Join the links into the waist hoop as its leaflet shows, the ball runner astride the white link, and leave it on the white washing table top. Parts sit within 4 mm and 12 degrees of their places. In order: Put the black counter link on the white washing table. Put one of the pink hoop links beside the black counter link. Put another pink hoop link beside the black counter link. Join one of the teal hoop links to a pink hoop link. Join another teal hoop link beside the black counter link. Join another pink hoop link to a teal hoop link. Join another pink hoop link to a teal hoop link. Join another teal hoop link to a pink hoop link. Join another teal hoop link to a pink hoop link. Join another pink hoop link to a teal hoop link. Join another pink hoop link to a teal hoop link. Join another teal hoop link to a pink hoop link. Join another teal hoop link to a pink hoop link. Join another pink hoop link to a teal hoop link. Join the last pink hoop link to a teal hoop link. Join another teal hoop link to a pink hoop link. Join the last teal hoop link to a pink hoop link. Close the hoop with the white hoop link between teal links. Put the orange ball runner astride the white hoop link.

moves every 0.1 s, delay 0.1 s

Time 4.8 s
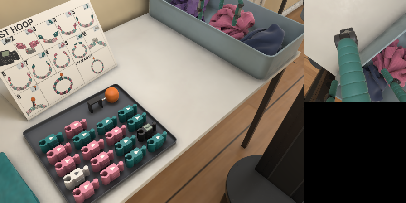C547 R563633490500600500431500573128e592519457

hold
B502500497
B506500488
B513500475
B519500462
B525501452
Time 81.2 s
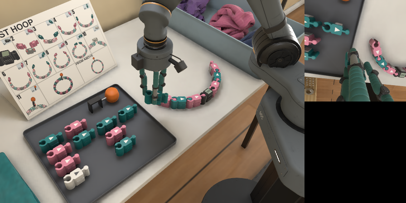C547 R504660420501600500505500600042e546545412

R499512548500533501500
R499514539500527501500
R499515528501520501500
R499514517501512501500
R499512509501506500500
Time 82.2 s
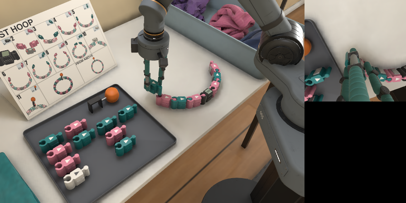C547 R503670437500600500544500590042e541553424

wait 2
R500501499500499499500
R500503499
R499506500
R499509500
R500512500
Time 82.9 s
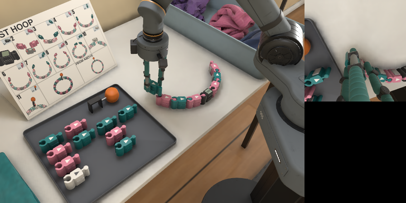C547 R503672437501600500543499590042e539554425

R500514500
R500514500
R501514500
R501512500
R501510500
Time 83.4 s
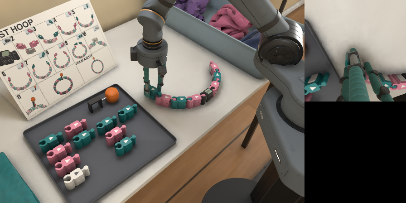C547 R503680437501600500543499590042e536558426

R500507501
R500505500
hold
hold
R500500500500500500510
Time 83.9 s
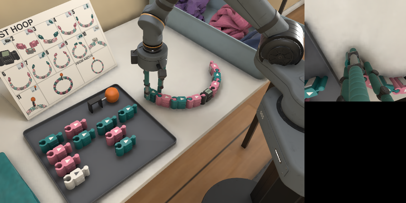C547 R503681437501600500543500590042e535560426

R500500500500500500508
hold
R500500500
hold
R500496500
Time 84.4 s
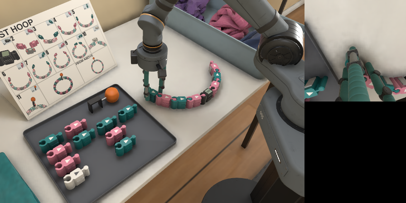C547 R503682437501600500543500590051e535560426

R500492500
R500486500
R499481499
R497476492500504500500
R494473483500509500497
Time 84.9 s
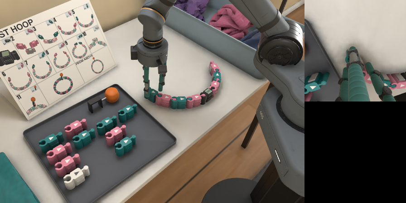C547 R503675436501600500544500590051e539554424

R490474471501515500500
R487478460500520500500
R484487452500524500500
R482495448500526500500
R481499446500527500500
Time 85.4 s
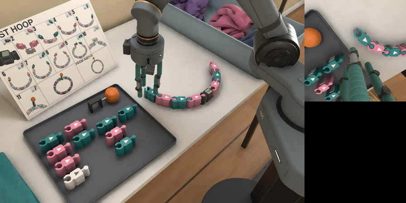C547 R497664417500600500572500570048e537548409

R481501446500528500500
R481505446500528500500
R482510447500527500500
R485513455500523501500
R488514464500518501500e486511478
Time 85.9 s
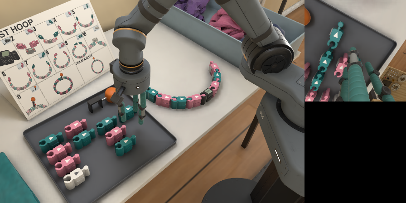C547 R488667388501600501596499526048e527551391

R492513477499513501500e489511487
R495512487499507501500e492509493
R498510494499503501500
R499507498
hold
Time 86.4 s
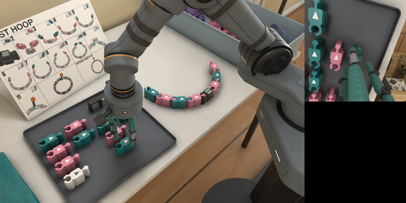C547 R485673378500600501600500510048e523555387

hold
hold
hold
R501508501
R501517501
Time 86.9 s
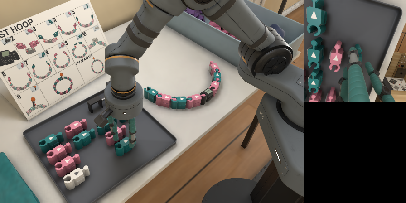C547 R485676379500600500600500510048e523556387

R500520501
R500517500
R500509500
R500503500500500501478
hold
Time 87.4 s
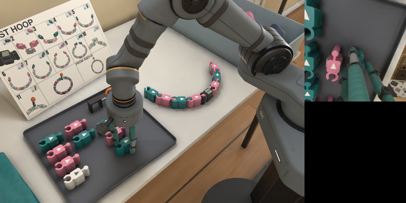C547 R485681379500600500600500510046e519560386

hold
hold
hold
hold
R500499500
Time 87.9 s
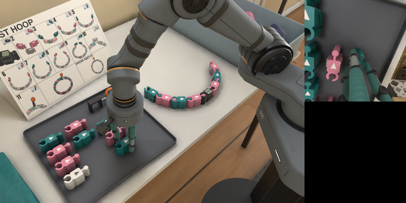C547 R485681379499600500600501510037e519560386

R500492500
R500484500
R501475500
R501469501500499499500
R505471507500497499500
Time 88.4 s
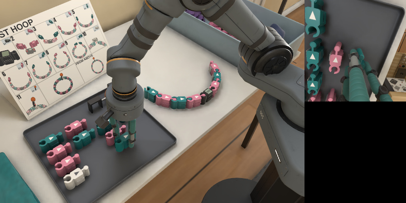C547 R485671379499600500599501510037e524554388

R511476516500494499500
R520482528500490500500
R528484537500486500500
R533487544500483499500
R535490548500481499500
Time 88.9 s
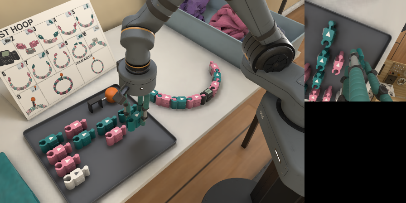C547 R498661398499600500594501535037e538545399

R536495550500481499500
R537498551501481499500
R537499551501481499500
R536500550500481499500
R537501550500480499500
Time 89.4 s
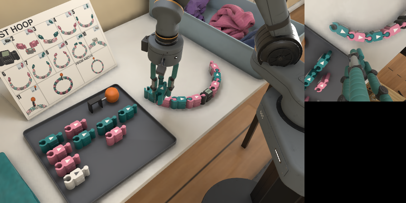C547 R515660422499600499578501562037e554541415

R537501550501480499500
R536500550501481499500
R536500550501481499500
R536500550501480500500
R537501550500480500500
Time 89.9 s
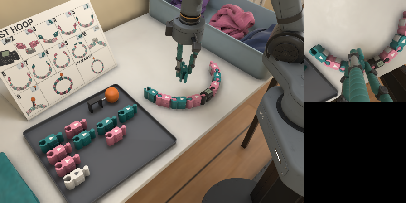C547 R536660453499600500547501588037e567541430

R537502550500481499500e526508527
R536505550501481499500
R536509550501480500500
R536512549501481500500
R531512542501484500500
